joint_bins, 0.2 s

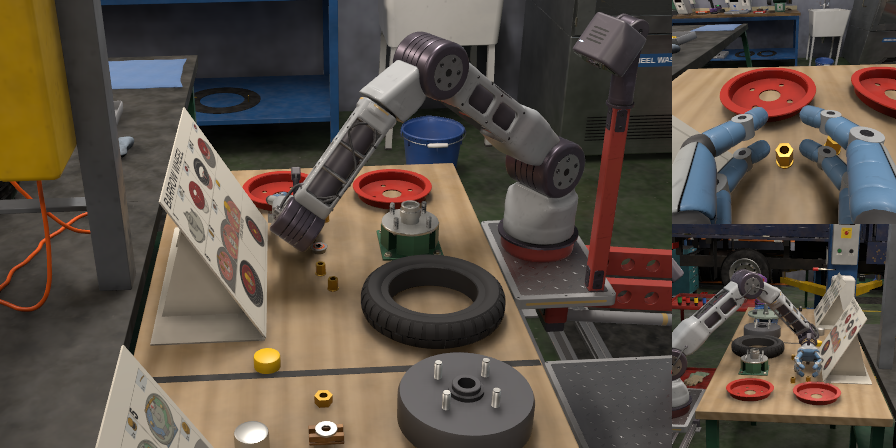R joints -30 45 91 -56 97 -128, 853 72 48, 0 -95 -31, -100 0 0, 29, tips 18 -22 146, 18 23 147, -18 23 147, -18 -23 146. Torso joints 271. Base. Camera 869 1739 866, -5 -89 -46, -100 6 -1

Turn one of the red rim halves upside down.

129 119 129 136 130 147 42 128 130 128 128 125 127 128 125 128 128 131 128 128 128 128 128
